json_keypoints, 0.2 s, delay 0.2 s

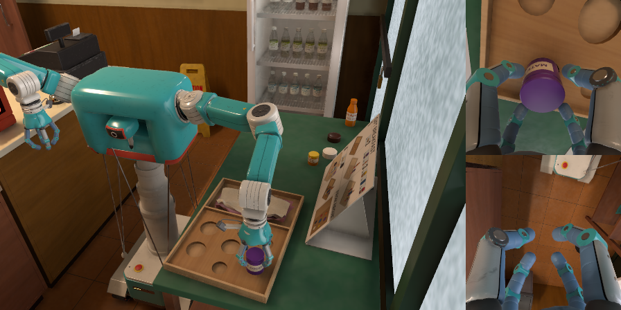R 329 -165 221, 0 -1 -100, 54 84 -1, 32, tips 0 -22 123, 23 0 123, 0 23 123, -23 0 123. L 470 600 68, -1 0 -100, -53 -85 0, 61, tips 0 37 123, 37 0 123, 0 -37 123, -38 0 123. Base. Camera 1120 763 841, -79 -26 -55, -30 95 -3
{"right": {"points": [328.6, -163.8, 341.0, 314.5, -186.8, 221.1, 342.8, -142.8, 220.8], "thumb": [0.0, -22.5, 122.8], "index": [23.0, 0.0, 123.0], "middle": [0.0, 23.2, 123.2], "ring": [-22.9, 0.0, 122.8]}, "left": {"points": [471.3, 599.6, 188.4, 448.3, 565.6, 68.6, 491.1, 634.2, 68.2], "thumb": [0.0, 37.0, 123.0], "index": [37.3, 0.0, 123.0], "middle": [0.0, -37.3, 123.3], "ring": [-37.5, 0.0, 123.5]}, "base": [0.0, 0.0, 0.000]}

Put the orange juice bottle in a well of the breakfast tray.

{"right": {"points": [328.6, -164.0, 341.0, 314.5, -186.9, 221.1, 342.8, -142.9, 220.8], "index": [23.5, 0.0, 123.6], "middle": [0.0, 23.1, 123.3], "ring": [-23.5, 0.0, 122.9]}, "left": {"points": [440.7, 624.1, 240.9, 423.1, 593.3, 121.1, 456.6, 654.7, 120.8], "thumb": [0.0, 32.0, 123.0], "index": [32.3, 0.0, 123.0], "middle": [0.0, -32.3, 123.3], "ring": [-30.6, 0.0, 123.5]}}
